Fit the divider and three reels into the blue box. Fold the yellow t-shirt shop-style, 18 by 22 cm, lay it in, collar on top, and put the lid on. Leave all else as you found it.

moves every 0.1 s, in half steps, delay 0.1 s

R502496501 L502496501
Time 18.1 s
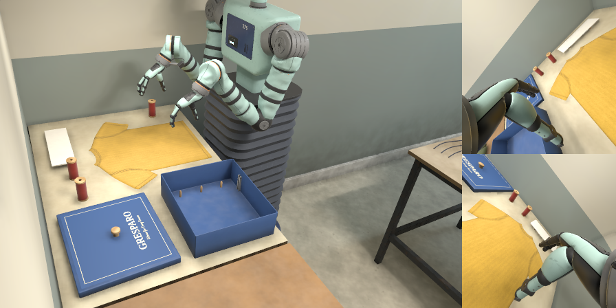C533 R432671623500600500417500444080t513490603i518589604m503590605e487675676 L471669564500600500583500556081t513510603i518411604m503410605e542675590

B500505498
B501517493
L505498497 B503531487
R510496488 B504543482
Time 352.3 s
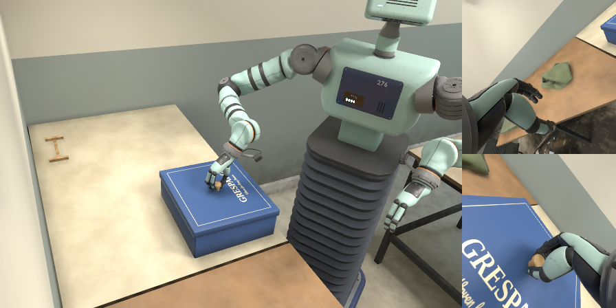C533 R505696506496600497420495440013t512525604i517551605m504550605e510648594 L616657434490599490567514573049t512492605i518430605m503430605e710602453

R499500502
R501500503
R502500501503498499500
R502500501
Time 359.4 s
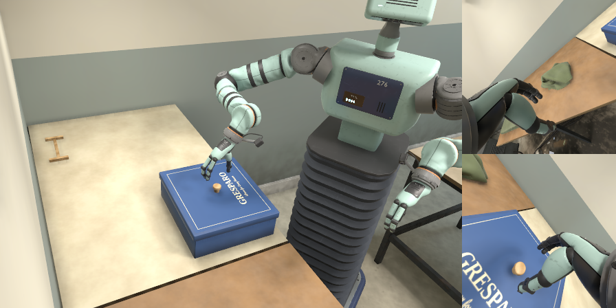C533 R504681506497600499420498440071t513497605i518581606m503581605e507643593 L616657434490599490567514573049t512492605i518430605m503430605e710602453

R488456513499500502500t500497500i500503500m500503500
R485454514497500501500t500497500i500503500m500503500
R485456516t500497500i500503500m500504500
R482460517t500497499i500502499
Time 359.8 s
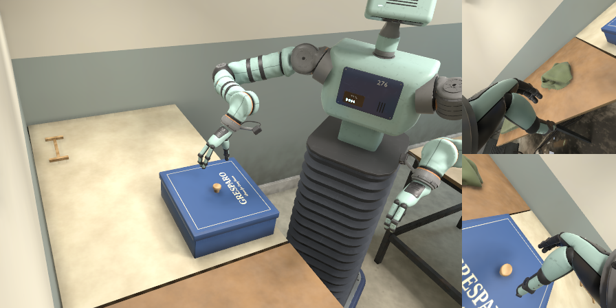C533 R502673508497600499420496440078t512494605i518585605m503584605e504636596 L616657434490599490567514573049t512492605i518430605m503430605e710602453

R481464519t500497499i500502499m500503500
R481468519t500497499m500503500
R482472517i500505499
R485478514
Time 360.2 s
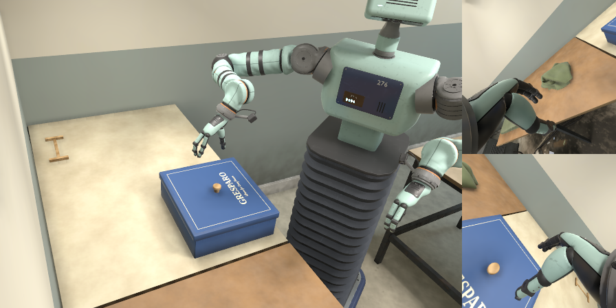C533 R497664513497600498420496440080t512490603i518585606m503589605e503629600 L616657434490599490567514573049t512492605i518430605m503430605e710602453

R493486510
hold
hold
hold
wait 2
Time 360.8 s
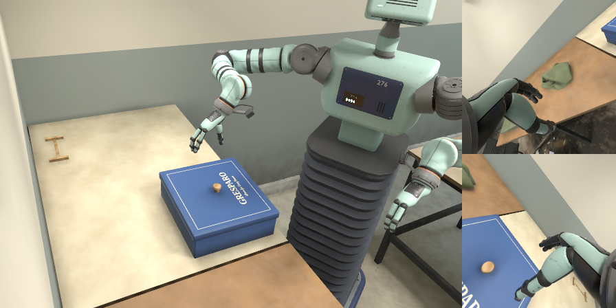C533 R495662514497600499420497440080t512490603i518589604m503589605e503626603 L616657434490599490567514573049t512492605i518430605m503430605e710602453

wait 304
Lt500504500i500496500m500496500
Lt500509500i500490500m500491500
Lt500514500i500486500m500486500
Lt500515499i500486499m500485500
Li500491499
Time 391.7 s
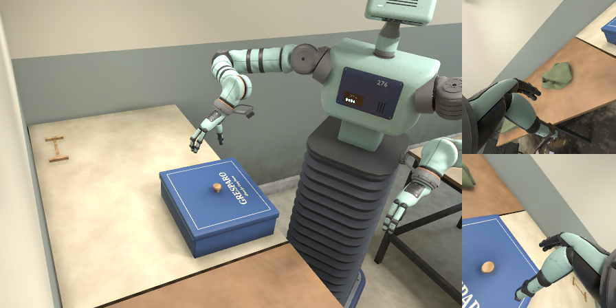C533 R495662514497600499420497440080t512490603i518589604m503589605e503626603 L616657434490599490567514573073t512503605i518417606m503418605e710602453

hold
Lm500498500
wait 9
L502498501
L504498501
hold
